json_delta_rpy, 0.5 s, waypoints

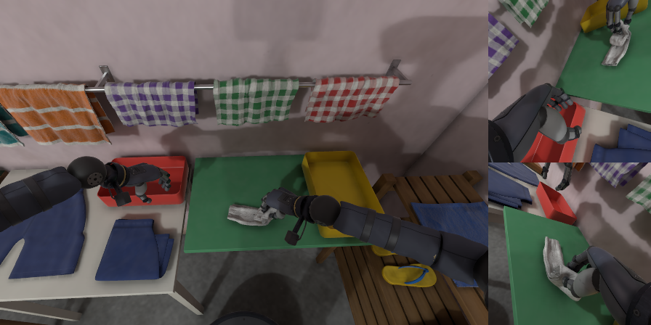R 462 -84 876, 12 12 -99, 66 73 17, 5, tips 17 40 123, 22 60 126, 4 59 125, -13 54 122, -28 55 109. L 498 270 943, 0 0 -100, -74 67 0, 46, tips 15 -16 124, 21 -78 125, 4 -77 125, -13 -78 121, -28 -80 109. Base. Head 0 50. Camera 127 0 1534, 64 0 -77, 0 -100 0

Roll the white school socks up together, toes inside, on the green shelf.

{"right": {"position": {"x": -6.9, "y": -17.6, "z": -16.9}, "grip": 0.00, "thumb": {"thumb_x": 0.6, "thumb_y": 14.8, "thumb_z": -5.9}, "index": {"index_x": -1.0, "index_y": -12.6, "index_z": -4.4}, "middle": {"middle_x": -0.4, "middle_y": -4.7, "middle_z": -2.1}, "ring": {"ring_x": 0.0, "ring_y": -0.2, "ring_z": -0.1}, "little": {"little_x": 0.1, "little_y": 0.0, "little_z": 0.0}}, "left": {"position": {"x": 0.0, "y": 0.2, "z": -0.1}, "thumb": {"thumb_x": -0.1, "thumb_y": -0.3, "thumb_z": 0.0}, "index": {"index_x": 0.0, "index_y": -0.1, "index_z": 0.0}, "middle": {"middle_x": 0.0, "middle_y": -0.1, "middle_z": 0.0}, "ring": {"ring_x": 0.0, "ring_y": -0.2, "ring_z": 0.0}, "little": {"little_x": 0.0, "little_y": -0.2, "little_z": 0.0}}, "base": {"forward": -0.1, "left": 0.0, "turn_left": 0.0}, "head": {"pan": 0.1, "tilt": 0.0}}
